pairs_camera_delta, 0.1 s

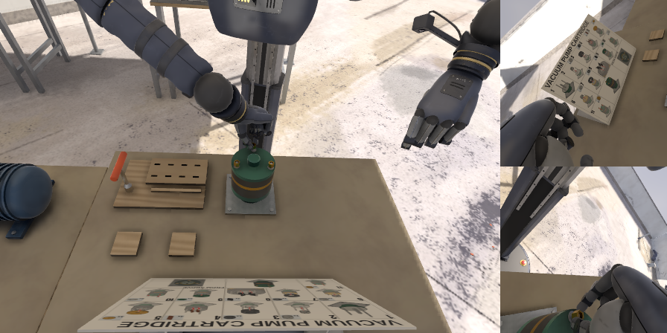R 7 -61 703, 11 73 67, 62 -58 53, 1, tips 15 36 124, 16 58 125, 7 46 63, -10 42 56, -22 41 51. L 303 -48 522, -7 66 74, 62 -56 55, 15, tips 17 -26 106, 17 -68 108, 7 -44 74, -10 -40 66, -21 -39 59. Base. Camera 1490, 6 -66 -75

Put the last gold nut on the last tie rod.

R: position x=-1 y=+2 z=+2 rotation rx=-0.2 ry=+2.1 rz=+2.4 grip=-1 thumb thumb_x=+2 thumb_y=+16 thumb_z=-6 index index_x=+3 index_y=-16 index_z=-6 middle middle_x=+0 middle_y=-1 middle_z=+1 ring ring_x=+0 ring_y=+0 ring_z=+0 little little_x=+0 little_y=+0 little_z=+1 | L: position x=+0 y=+0 z=+0 grip=+1 thumb thumb_x=+0 thumb_y=+1 thumb_z=+1 index index_x=+0 index_y=+0 index_z=+0 middle middle_x=+0 middle_y=+0 middle_z=+0 ring ring_x=+0 ring_y=+1 ring_z=+0 little little_x=+0 little_y=+0 little_z=+0 | base forward=+0 left=+0 turn_left=+0.0
